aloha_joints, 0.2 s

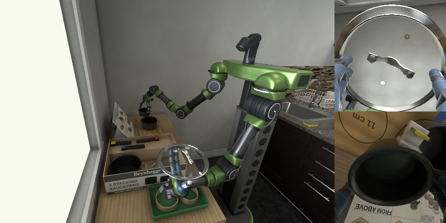R joints 43 36 89 5 -82 -159, 586 -617 164, 25 18 -95, -56 83 1, 108, tips 0 -63 145, 12 62 147, -12 63 147. L joints 9 17 78 -140 -87 86, 553 367 366, 0 0 100, -17 99 0, 122, tips 0 72 147, 12 -67 149, -12 -68 149. Torso joints 557. Base. Camera 730 784 768, -24 -88 -40, -97 25 3
[0.159, 0.292, 1.370, -2.441, -1.511, 1.503, 0.97, 0.000, 0.072, 0.147, 0.012, -0.067, 0.149, -0.012, -0.068, 0.149, 0.749, 0.624, 1.547, 0.094, -1.423, -2.780, 0.86, 0.000, -0.063, 0.145, 0.012, 0.062, 0.147, -0.012, 0.063, 0.147, 0.557, 0.000, 0.000, 0.000]

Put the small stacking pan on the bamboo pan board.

[0.159, 0.291, 1.374, -2.440, -1.509, 1.501, 1.00, 0.000, 0.098, 0.131, 0.012, -0.090, 0.138, -0.012, -0.090, 0.138, 0.840, 0.680, 1.406, 0.158, -1.345, -2.870, 0.74, 0.000, -0.038, 0.147, 0.012, 0.043, 0.149, -0.012, 0.042, 0.149, 0.557, 0.000, 0.000, 0.000]
